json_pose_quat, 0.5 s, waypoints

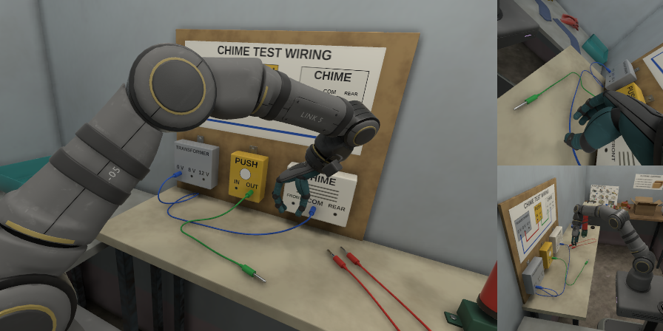R 463 -182 987, -1 -10 -100, 18 98 -10, 25, tips 13 21 104, 18 58 105, 3 58 105. Base. Camera -18 -270 1243, 88 35 -33, 40 -91 9
{"arm": {"position": [0.463, -0.182, 0.987], "rotation": [0.002, -0.093, -0.994, 0.050], "gripper": 0.025, "thumb": [0.013, 0.021, 0.104], "index": [0.018, 0.058, 0.105], "middle": [0.003, 0.058, 0.105]}, "base": [0.000, 0.000, 0.000]}

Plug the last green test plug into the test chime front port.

{"arm": {"position": [0.431, -0.166, 0.962], "rotation": [0.010, -0.399, -0.917, 0.027], "gripper": 0.024}}
